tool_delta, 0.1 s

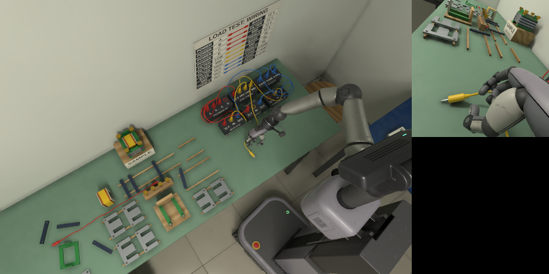R 246 1287 511, 1 89 -45, -100 -4 -9, 10, tips 14 23 91, 14 56 92, 5 37 62, -8 34 55. Base. Camera 1329, 1 92 40, 100 -1 0

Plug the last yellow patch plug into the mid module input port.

R503507502508493479501t500500500i500500500m500500499r500500499 B500500500
